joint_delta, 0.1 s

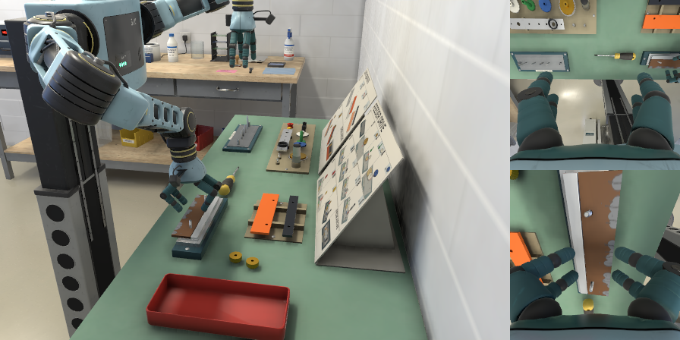R joints 83 53 -122 130 -127 65 87, 332 -174 57, 12 0 -99, -99 0 -12, 47, tips 19 -32 115, 19 32 115, -19 32 115, -19 -31 115. L joints 113 59 -91 121 -70 100 -26, 381 199 355, 0 0 -100, 0 -100 0, 112, tips 19 66 131, 19 -66 131, -19 -66 131, -19 66 131. Torso joints 843. Base. Camera 638 -1050 577, -16 90 -41, 98 18 0

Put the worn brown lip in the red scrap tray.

R488494492489485489506501t500500500i500500500m500500500r500500500 L501501501502501500501500 B500500500
